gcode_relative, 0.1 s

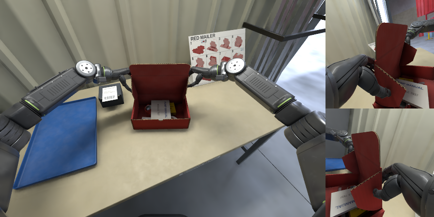R 634 -105 966, -6 60 -80, 70 59 39, 23, tips 12 24 103, 17 61 105, 4 60 104, -10 61 102, -23 62 92. L 626 120 965, -3 -60 -80, -74 55 -39, 58, tips 11 -3 105, 18 -73 105, 3 -73 105, -11 -73 102, -23 -75 92. Base. Head 0 47. Camera 134 -1 1337, 68 0 -73, 0 -100 0

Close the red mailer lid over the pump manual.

T1 G91 G1 X-3.0 Y0.1 Z-2.9 A-0.1 B-0.3 C0.0 S25.7
T1 M100 (thumb) 0.0 -1.7 0.6
T1 M100 (index) 0.0 1.3 0.8
T2 G91 G1 X-3.2 Y0.2 Z-3.2 A0.2 B-0.5 C-0.1 S60.6
